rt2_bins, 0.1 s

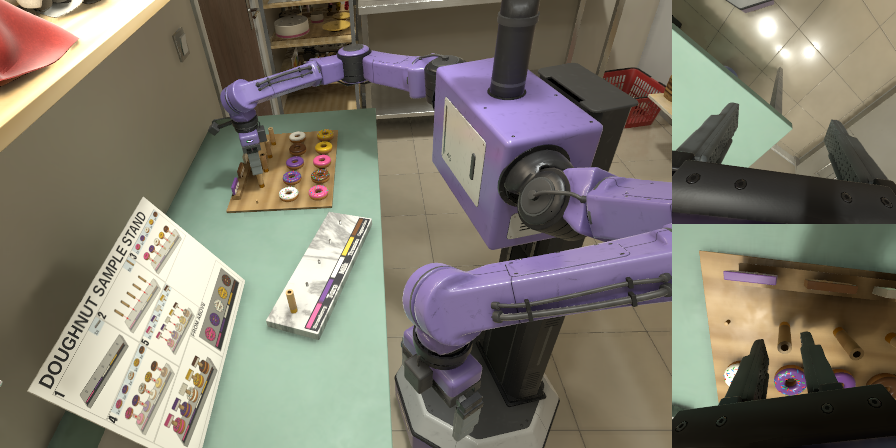R 569 -390 82, 0 0 -100, 7 -100 0, 36. L 334 440 171, 0 0 -100, -34 94 0, 94. Base. Camera 472 741 780, -7 -76 -65, -98 18 -10

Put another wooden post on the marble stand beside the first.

0 128 128 121 128 128 128 156 128 128 128 128 128 128 0 128 128 128
